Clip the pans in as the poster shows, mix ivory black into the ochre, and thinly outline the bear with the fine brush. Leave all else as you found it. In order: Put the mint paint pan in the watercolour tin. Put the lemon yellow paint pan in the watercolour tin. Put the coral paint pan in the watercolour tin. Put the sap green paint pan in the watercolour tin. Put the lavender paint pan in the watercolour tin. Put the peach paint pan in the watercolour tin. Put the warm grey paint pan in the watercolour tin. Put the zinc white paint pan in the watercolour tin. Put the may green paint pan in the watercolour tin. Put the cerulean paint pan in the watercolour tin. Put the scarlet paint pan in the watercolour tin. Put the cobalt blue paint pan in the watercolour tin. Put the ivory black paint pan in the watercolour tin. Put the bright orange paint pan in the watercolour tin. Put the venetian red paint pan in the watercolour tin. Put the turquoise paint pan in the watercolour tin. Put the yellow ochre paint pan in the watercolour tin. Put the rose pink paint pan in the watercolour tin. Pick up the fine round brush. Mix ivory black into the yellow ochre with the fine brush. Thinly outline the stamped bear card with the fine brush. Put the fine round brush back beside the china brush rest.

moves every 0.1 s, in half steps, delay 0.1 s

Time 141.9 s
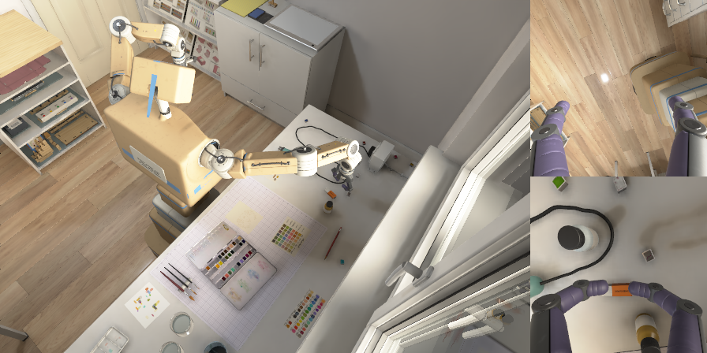C557 R599835461506599516559509420023t500480630i500519630e543752430 L408803587500600500555500416126t500575646i500426647e355726582

R537534485514476471500
R536534483514478471500t500498500i500502500
R528526489512482476500
R517516493509488484500
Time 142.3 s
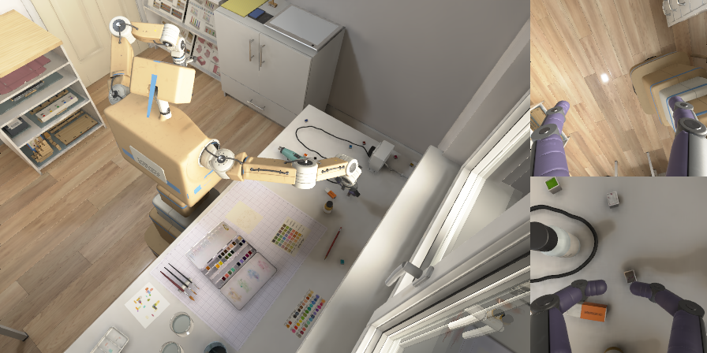C557 R608843457520594528573504432027t500478630i500521630e543756420 L408803587500600500555500416126t500575646i500426647e355726582

R508506499
hold
hold
hold
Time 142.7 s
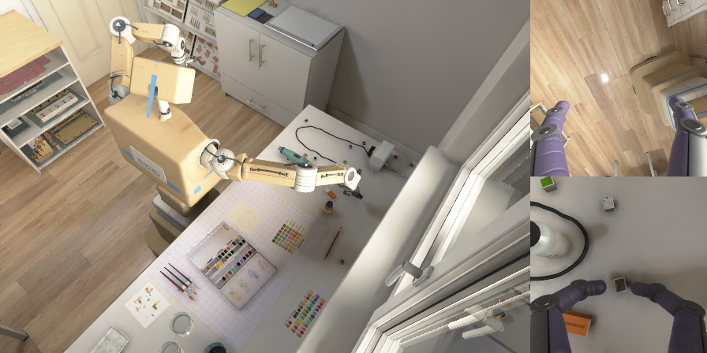C557 R610845457525591532577501436028t500477630i500522631e542758418 L408803587500600500555500416126t500575646i500426647e355726582

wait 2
R496494501
hold
R498496501
hold
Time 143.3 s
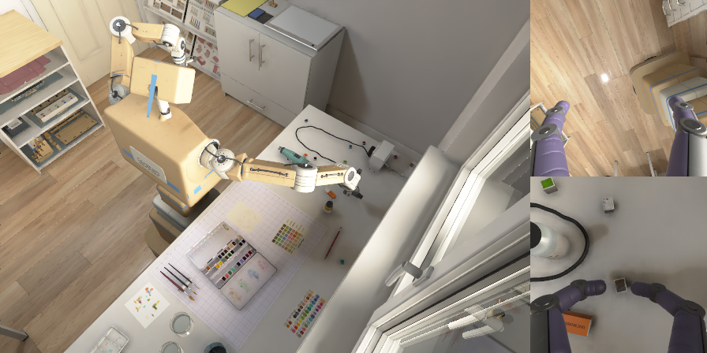C557 R610845457525591532577501436028t500477630i500522631e542757418 L408803587500600500555500416126t500575646i500426647e355726582

hold
R497508499
R499520496
R499524496499500498500
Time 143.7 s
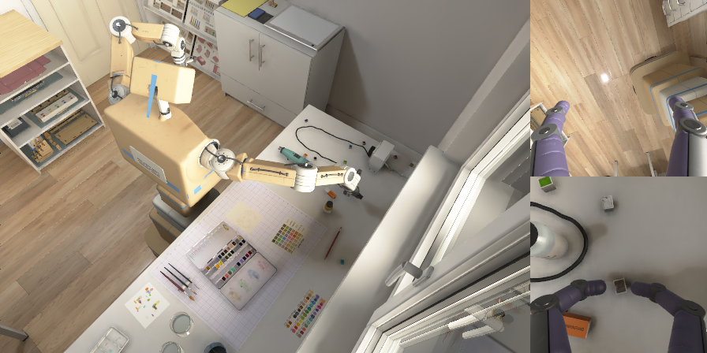C557 R611847457525591532577501436028t500477630i500522631e542758418 L408803587500600500555500416126t500575646i500426647e355726582

R497518499
hold
R496500500
hold
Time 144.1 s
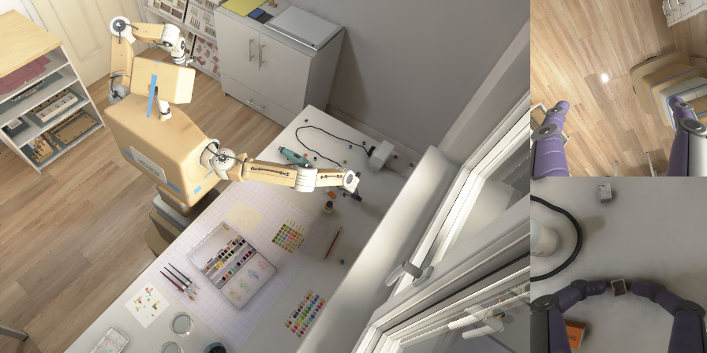C557 R611851457525591532577501436028t500477630i500522631e543761420 L408803587500600500555500416126t500575646i500426647e355726582

Rt500506500i500495500
hold
Ri500495500
Rt500503500i500495500
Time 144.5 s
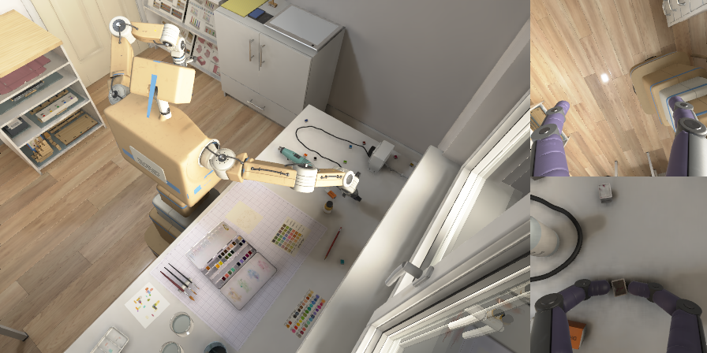C557 R611851457526591532577501436019t500482630i500518631e543761419 L408803587500600500555500416126t500575646i500426647e355726582

Ri500495500
Rt500502500i500495500
Rt500499500i500499500
Rt500499499i500499499
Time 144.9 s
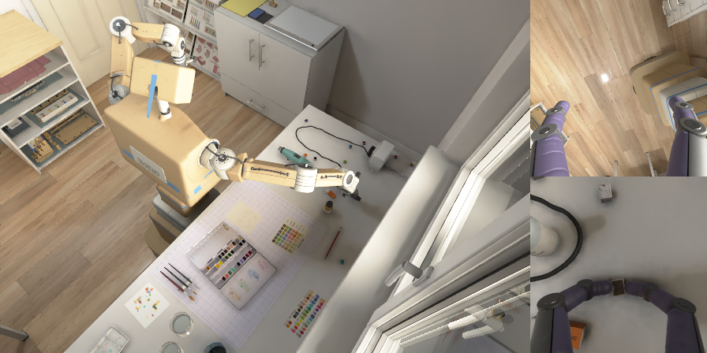C557 R611851457526591532577501436013t500484630i500514631e543761419 L408803587500600500555500416126t500575646i500426647e355726582

Rt500501499i500498499
hold
hold
R490480502500506500500
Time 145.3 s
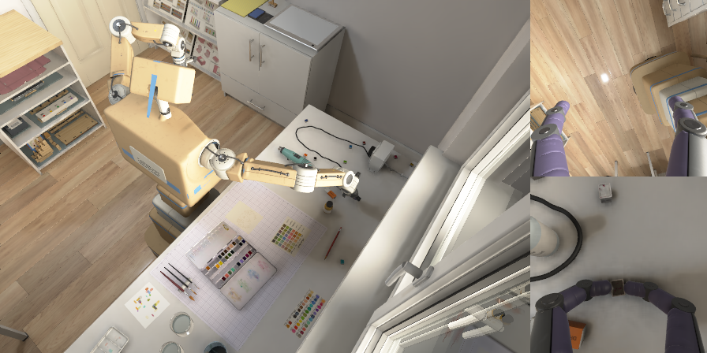C557 R611851457526591532577501436013t500484630i500514631e543761419 L408803587500600500555500416126t500575646i500426647e355726582

R480466504500512500500
R454460508499522503500e489484455
R428466514499530503500e484500438
R412472516499534503500e481512441
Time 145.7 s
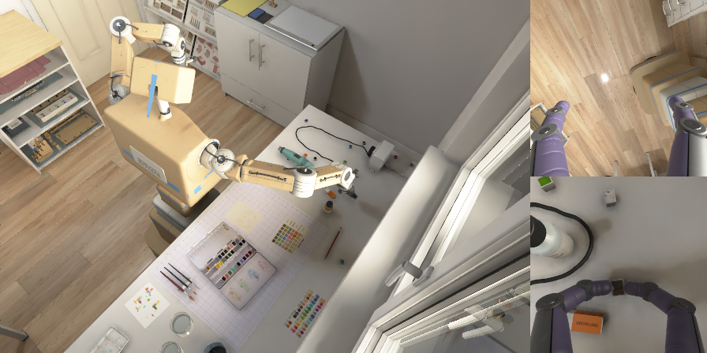C557 R605845458528592529569501428013t500484630i500514631e541758413 L408803587500600500555500416126t500575646i500426647e355726582

R408478517498536501500e485512457
R404482519498536501500
R404482519500536500500
R410484517500534500500
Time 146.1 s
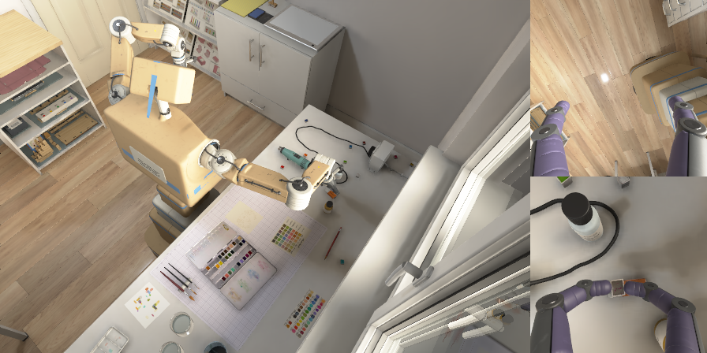C557 R584841462536591519546500411013t500484630i500514631e537760402 L408803587500600500555500416126t500575646i500426647e355727582

R420488515500530500500
R434492511501524502500
R454494508501518502500
R475494503
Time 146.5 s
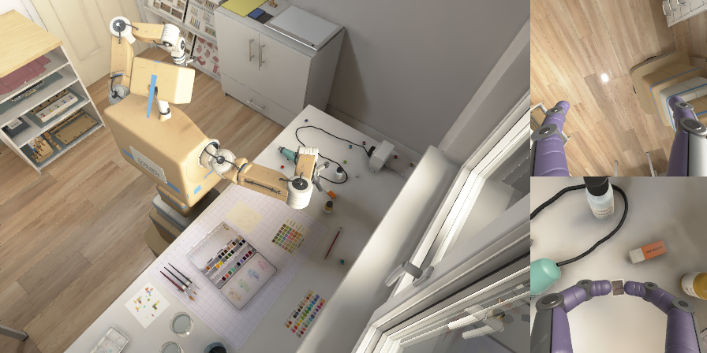C557 R572840464539591514531501405013t500484630i500514631e537759403 L408803587500600500555500416126t500575646i500426647e355726582

hold
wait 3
R496498500
hold
R496498501
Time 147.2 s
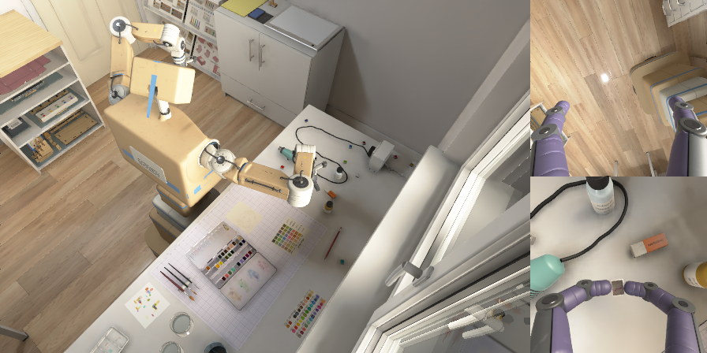C557 R570839464539591513529501404013t500484630i500514631e538759405 L408803587500600500555500416126t500575646i500426647e355726582

R498498501
hold
hold
hold
B500501496
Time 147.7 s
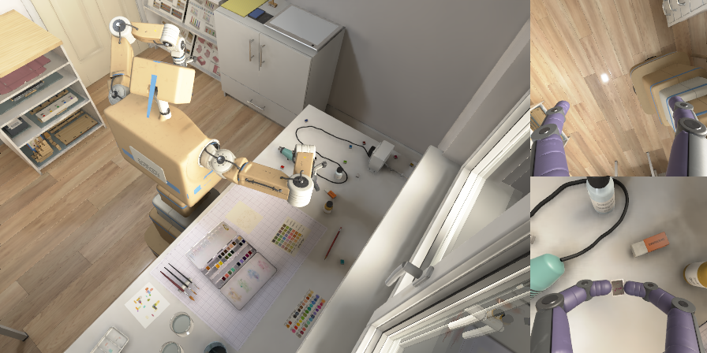C557 R570840464539591513529501404013t500484630i500514631e538759405 L408803587500600500555500416126t500575646i500426647e355726582

B499503488
B499506477
B498509468
B498511459
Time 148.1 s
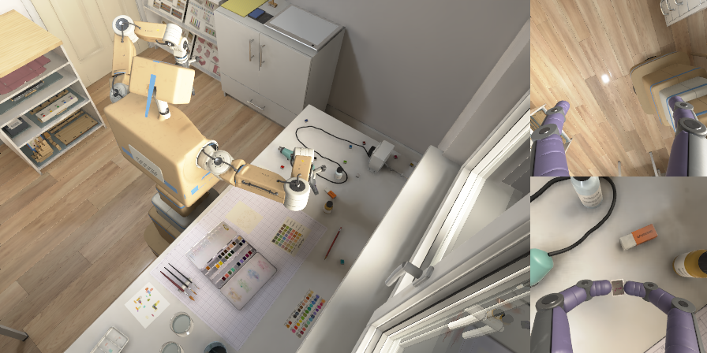C557 R568840458539591511525501403013t500484630i500514631e535759401 L411803588500600500551500414126t500575646i500426647e358726584

B497513450
B497516441
B497518435
B497519429
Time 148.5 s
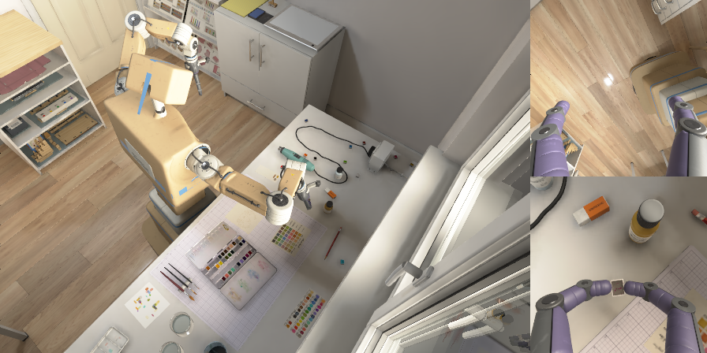C557 R559840437540591505510501401013t500484630i500514631e520759387 L424803589500600500537500407126t500575646i500426647e369726593

B497520425
B496522420
B496523417
B496524413
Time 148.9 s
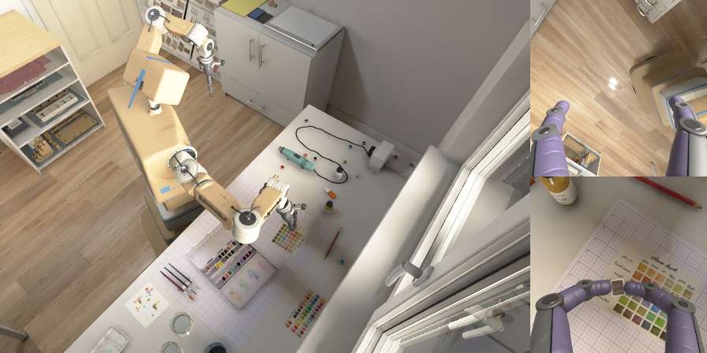C557 R542840410540591496488501401013t500484630i500514631e493759371 L442803588500600500517500401126t500575646i500426647e389726603

B497524412
B497523413
B497523416
B496523417
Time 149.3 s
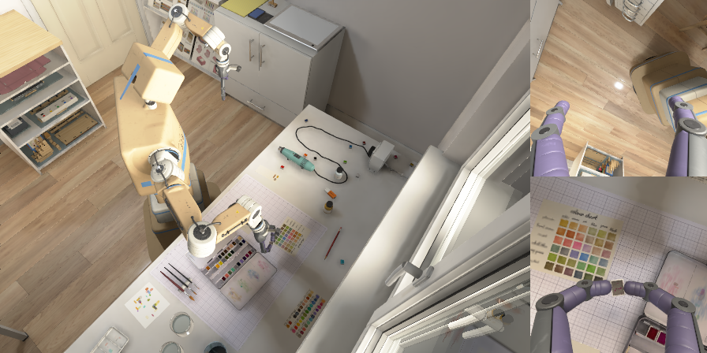C557 R515840385538591486464501407013t500484630i500514631e458759358 L462803582500600500492500400126t500575646i500426647e414726609

B496522421
B497519428
B497518433
B497516439
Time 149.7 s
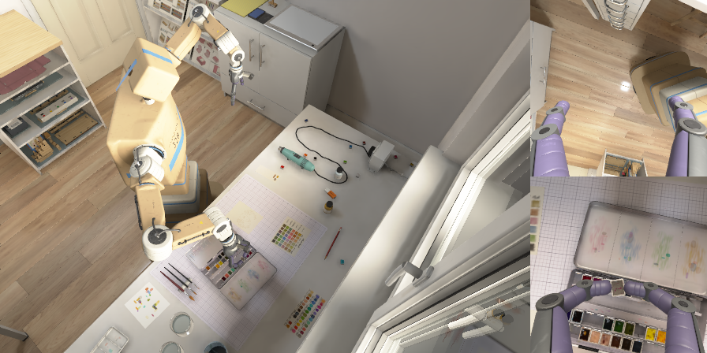C557 R483840367534591478443501418013t500484630i500514631e417759355 L479803571500600500468500405126t500575646i500426647e442726609

B497515446
B498512455
B498510465
B499507474
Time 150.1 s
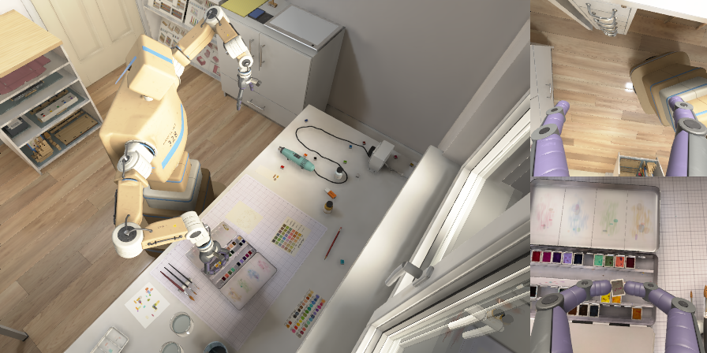C557 R465840361531591473433501426013t500484630i500514631e400759357 L486803564500600500457500410126t500575646i500426647e453726606

B499504483
hold
hold
hold
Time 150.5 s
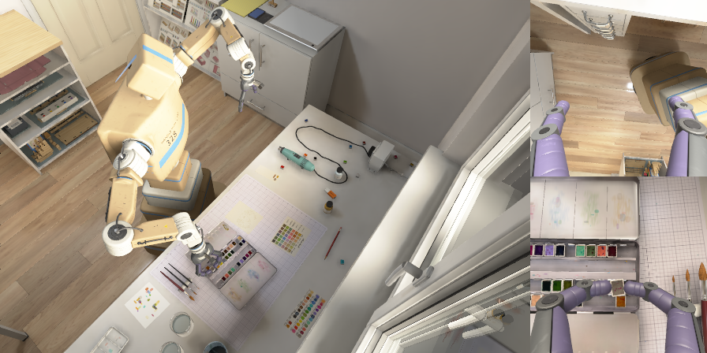C557 R459840360530591472430501428013t500484630i500514631e392759359 L489803561500600500453500412126t500575646i500426647e459726605

hold
R510500487500506500500
R522504474498512501500
R530508462497516499500
R534510461497516499500
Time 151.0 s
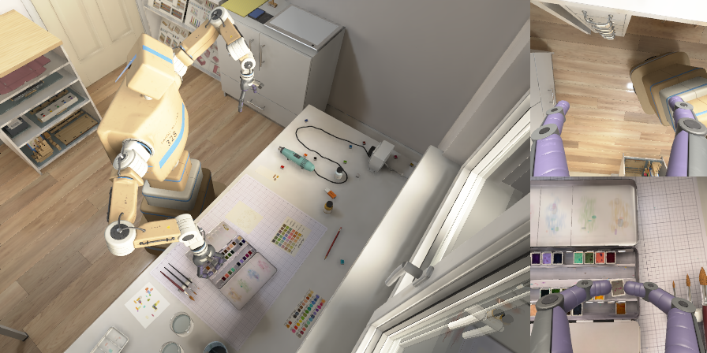C557 R462840357528591471427501431013t500484630i500514631e395758359 L489803561500600500453500412126t500575646i500426647e459726605

R526512468497514499500
R514512481497510499500
R503506492
hold
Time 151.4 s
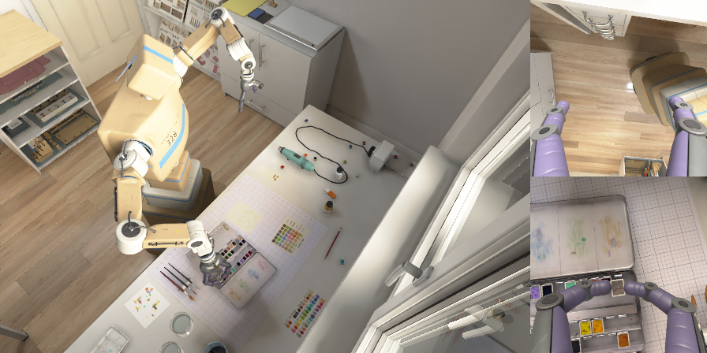C557 R467844350525591467421500439013t500484630i500514631e402758361 L489803561500600500453500412126t500575646i500426647e459726605

R499496503
hold
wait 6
R496496501
hold
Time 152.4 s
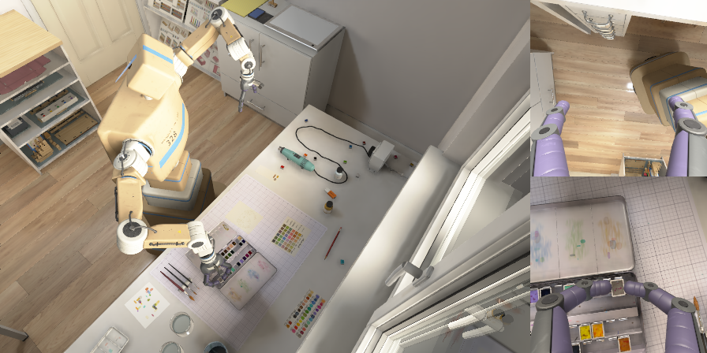C557 R468844350526591467421500439013t500484630i500514631e402758361 L489803561500600500453500412126t500575646i500426647e459726605

hold
R498496501
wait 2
R496504501
R496514501
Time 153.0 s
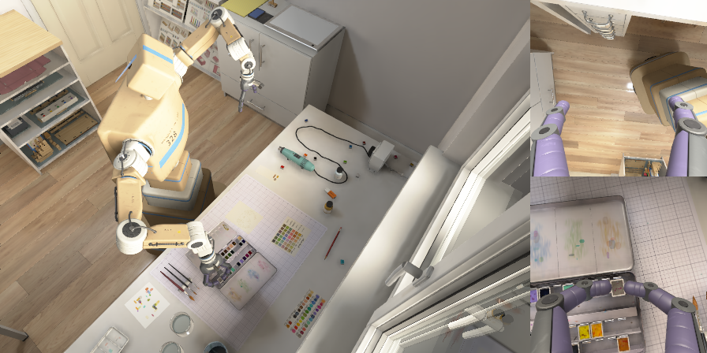C557 R467844350526591467421500439013t500484630i500514631e402758360 L489803561500600500453500412126t500575646i500426647e459726605

R496516501
R499510503
hold
hold
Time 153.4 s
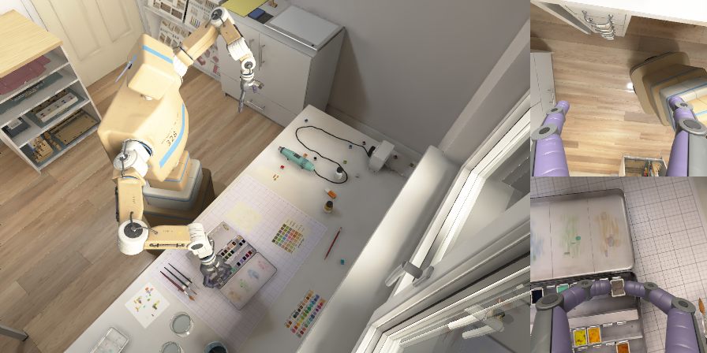C557 R467847350526591467421500439013t500484630i500514631e402759361 L489803561500600500453500412126t500575646i500426647e459726605

hold
hold
R497496503
hold
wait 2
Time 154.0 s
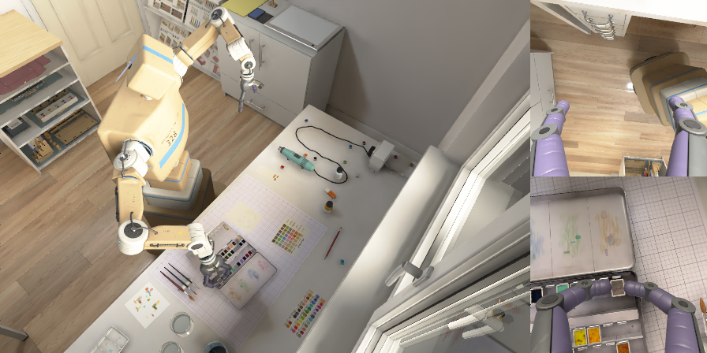C557 R467847350526591467421500439013t500484630i500514631e402759361 L489803561500600500453500412126t500575646i500426647e459726605

hold
Rt500500499i500499500
Rt500498500i500502500
Rt500497500i500503500
hold
Rt500500501i500503500
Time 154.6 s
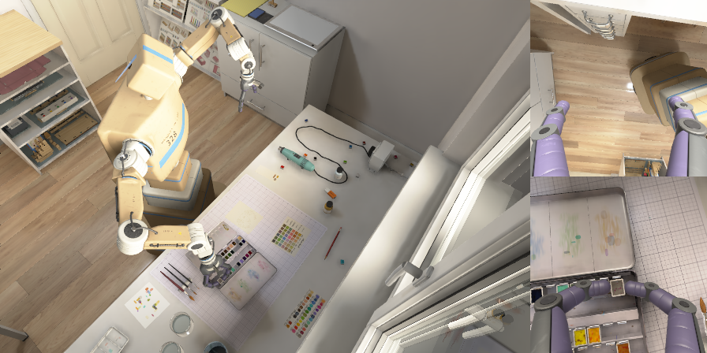C557 R467847350526591467421500439016t500482630i500515631e402759361 L489803561500600500453500412126t500575646i500426647e459726605

Rt500501500
Ri500501500
hold
hold
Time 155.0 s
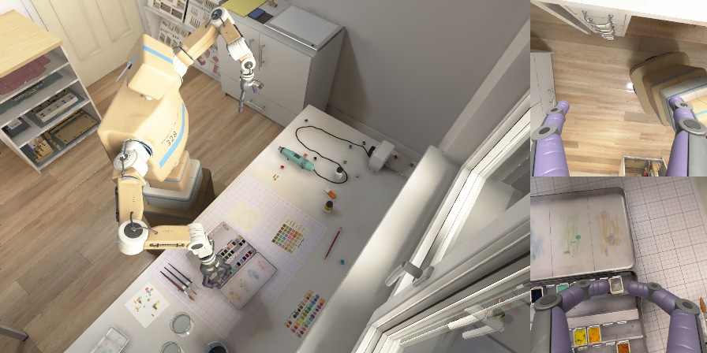C557 R467847350526591467421500439019t500482630i500518631e402759361 L489803561500600500453500412126t500575646i500426647e459726605

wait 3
R498486501
R498474501t500499500
R499468503
R499472503
R498482501
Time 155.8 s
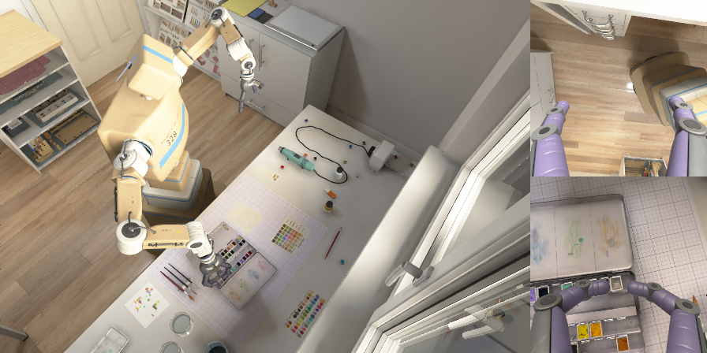C557 R467844350526591467421500439019t500481630i500518631e401758360 L489803561500600500453500412126t500575646i500426647e459726605

hold
hold
hold
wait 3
B498498503
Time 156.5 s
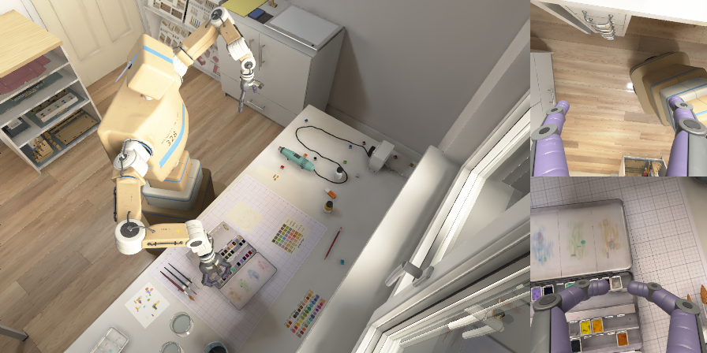C557 R467842350526591467421500439020t500481630i500518631e401758360 L489803561500600500453500412126t500575646i500426647e459726605

B491490513
B483479528
B475468541
B470461551
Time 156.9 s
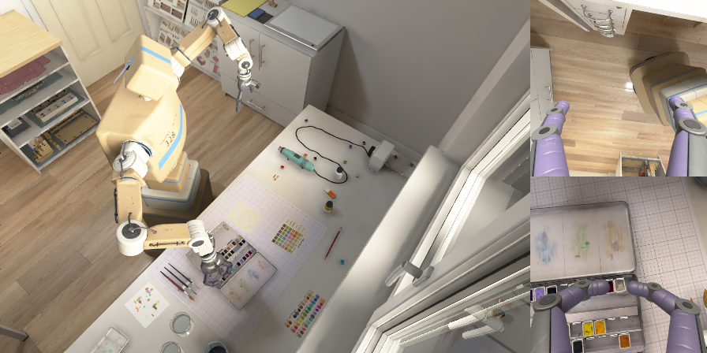C557 R469842350527591467423500436020t500481630i500518631e402758357 L483804562500600500456500410126t500575646i500426647e451726604

B467457556
B467457556
B470460551
B476469541
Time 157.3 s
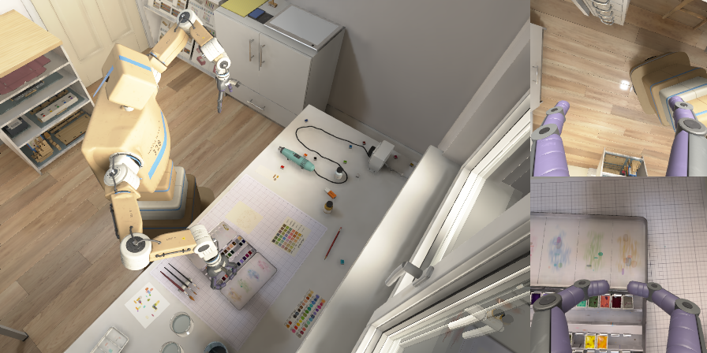C557 R476842348532591472433500425020t500481630i500518631e409758346 L458803560500600500470500405126t500575646i500426647e420726597

B484479528
hold
hold
hold
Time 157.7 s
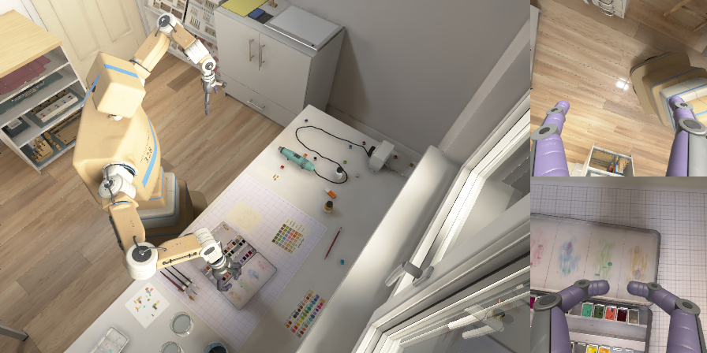C557 R481842348534591475440500420020t500481630i500518631e415758341 L445803558500600500478500402126t500575646i500426647e404727592

hold
hold
hold
hold
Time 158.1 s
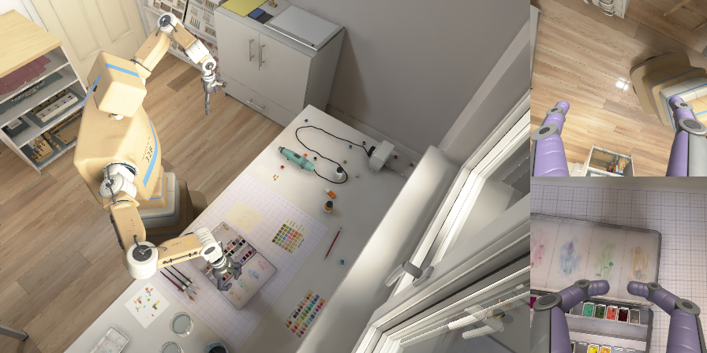C557 R481842348534591475440500420020t500481630i500518631e414758341 L445803558500600500478500402126t500575646i500426647e404726592

R496496501501500502500
R491496504507502508500
R483496505515502516500i500501500
R476496505520502524500
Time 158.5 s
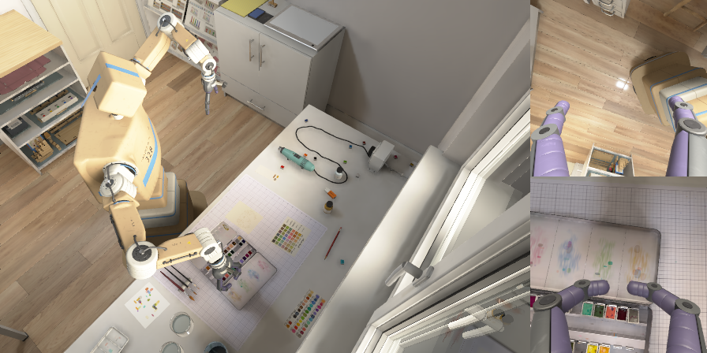C557 R480842348532592476440500420020t500481630i500518631e414758341 L445803558500600500478500402126t500575646i500426647e404726592

R473496507522504528500
R471496507524504529500
R471496507524504529500i500501500
R473498507524504529500
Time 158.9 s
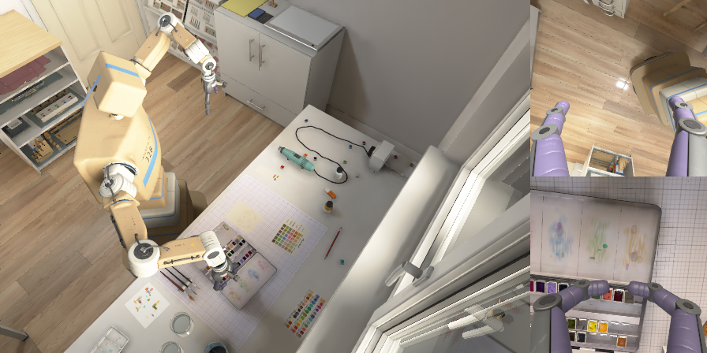C557 R474842350514599491438501422021t500481630i500518631e416756342 L445803558500600500478500402126t500575646i500426647e404726592

R473500507523504532500
R473502507523504532500
R474504506523504530500t500499501
R481506506518502523500
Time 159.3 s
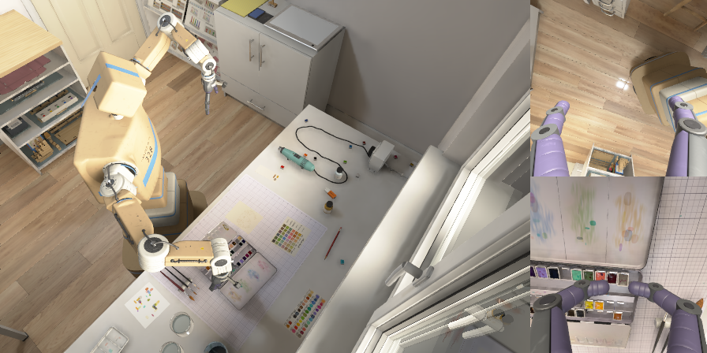C557 R469843351492599508435501424021t500481630i500519631e423756347 L445803558500600500478500402126t500575646i500426647e404726592

R486508503514502518500t500499500
hold
hold
hold
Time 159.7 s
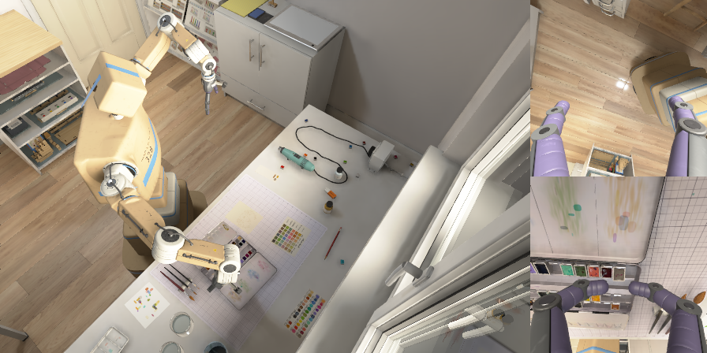C557 R466845352480596518434500425023t500480630i500519631e432758354 L445803558500600500478500402126t500575646i500426647e404726592

R496504501497500497500
R497510503493500494500
R495512504493498492500
R497508503495498493500
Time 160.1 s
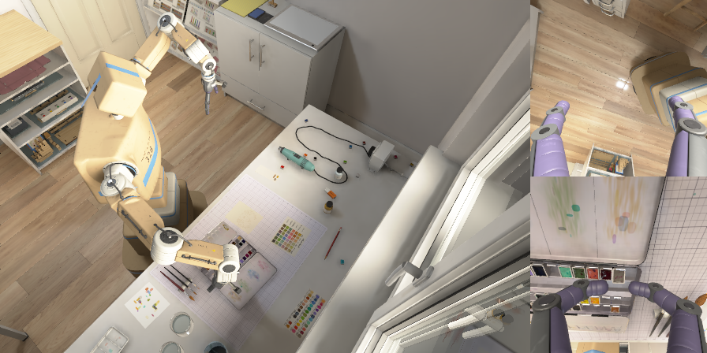C557 R466846352481597516434500425023t500480630i500519631e430758352 L445803558500600500478500402126t500575646i500426647e404726592

R497504503496500495500
hold
R499496503
Rt500505501i500495500
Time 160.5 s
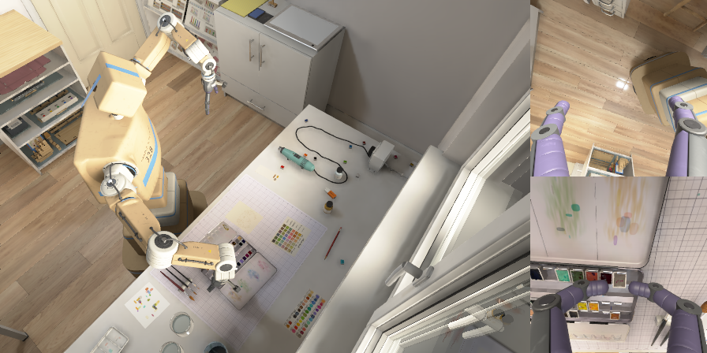C557 R466848352484598513434500425022t500480630i500519631e427759350 L445803558500600500478500402126t500575646i500426647e404726592

hold
Ri500495500
Rt500503500i500495500
Rt500503500i500495500
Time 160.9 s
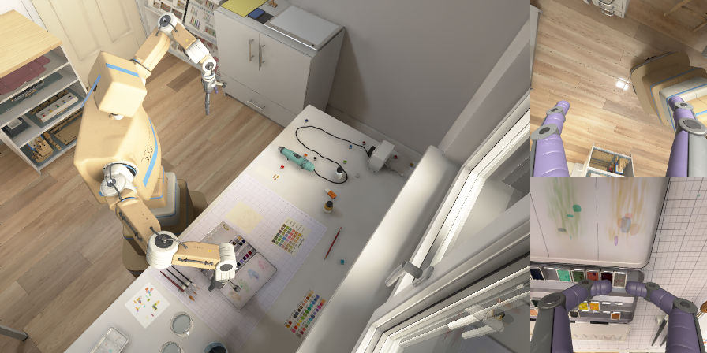C557 R466848352484598513434500425014t500485630i500515631e427759350 L445803558500600500478500402126t500575646i500426647e404726592

Rt500498499i500499499
Rt500499499i500498498
hold
Rt500501500i500497499
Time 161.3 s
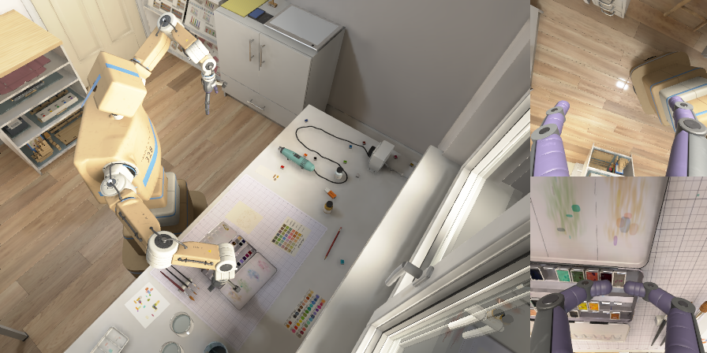C557 R466848352484598513434500425013t500484630i500513631e427759350 L445803558500600500478500402126t500575646i500426647e404726592

hold
hold
hold
hold
hold
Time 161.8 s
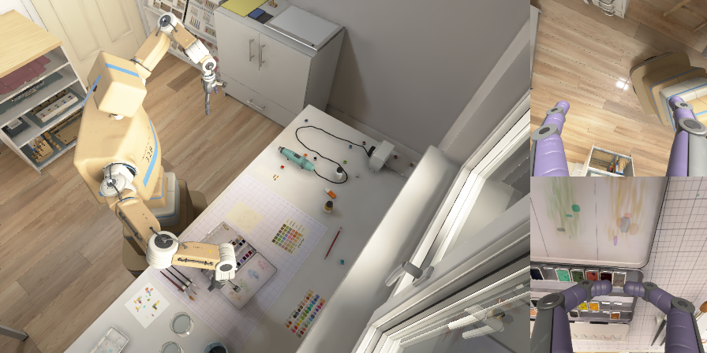C557 R466848352484598513434500425012t500485630i500513631e427759350 L445803558500600500478500402126t500575646i500426647e404726592

hold
Rt500501499
R499496503
R500490500
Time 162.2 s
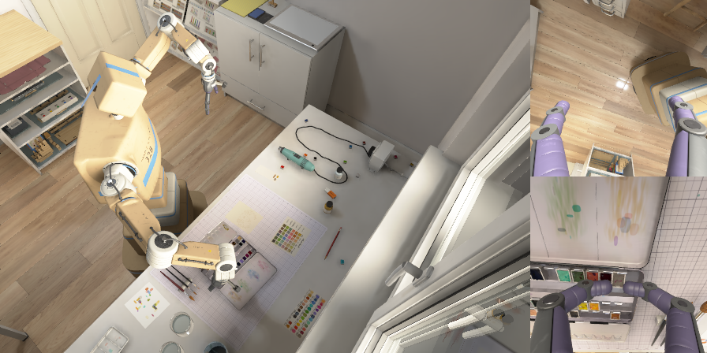C557 R466848352484598513434500425012t500484630i500513631e427759350 L445803558500600500478500402126t500575646i500426647e404726592

R500486500496500495500
R498488501488500487500
R496490501481500480500t500501500e455488468
R496492501480500476500
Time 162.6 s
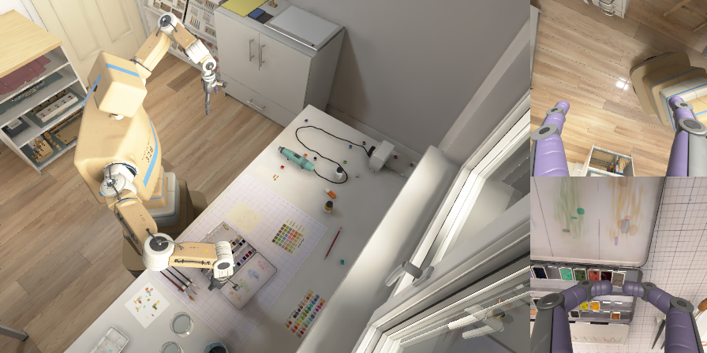C557 R466846352492599506434499424010t500485630i500512630e422757346 L445803558500600500478500402126t500575646i500426647e404726592

R497492503479500474500
R497494503479502474500
R497494503480502476500
R496496501484500481500
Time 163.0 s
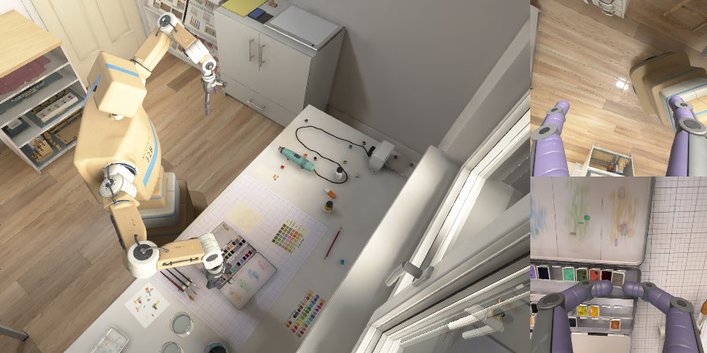C557 R467846352507599493434500425010t500485630i500512630e415757341 L445803558500600500478500402126t500575646i500426647e404727592

R498496501490500487500
R498496501495500493500t500502499
hold
hold
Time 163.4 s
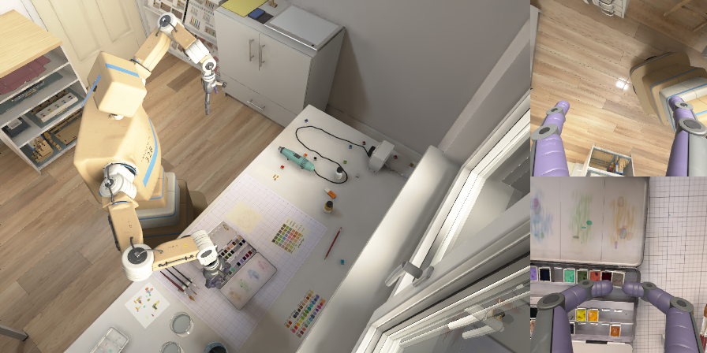C557 R467845351516598487434500425010t500485630i500512630e411758339 L445803558500600500478500402126t500575646i500426647e404727592

R494498502497494499500
R490502502496488495500
R490506502
R494506500499496498500
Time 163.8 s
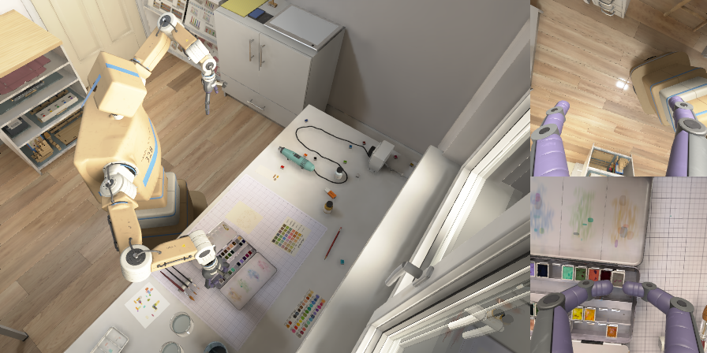C557 R466846351518597486438500422010t500485630i500512630e410759338 L445803558500600500478500402126t500575646i500426647e404727592

R498504501500498500500
R498500501
hold
hold
hold
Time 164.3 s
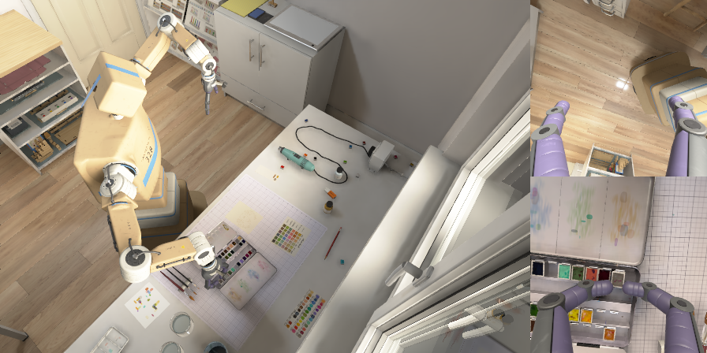C557 R466847351518597486439500421010t500485630i500512630e409759338 L445803558500600500478500402126t500575646i500426647e404727592

R496496500
hold
R498496501
hold
hold
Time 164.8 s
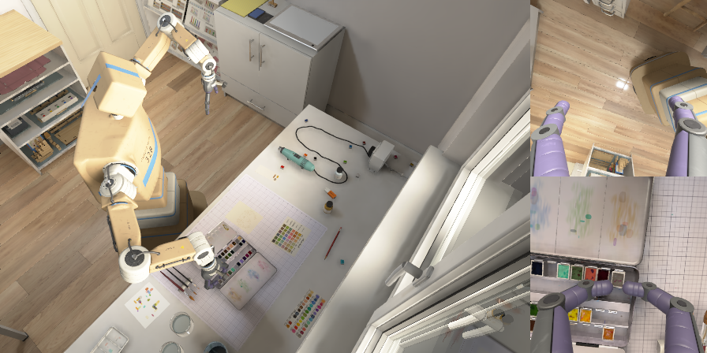C557 R465847351518597486439500421010t500485630i500512630e409760338 L445803558500600500478500402126t500575646i500426647e404727592

Rt500501500
Ri500499500
Rt500499500i500501500
Rt500496500i500504500
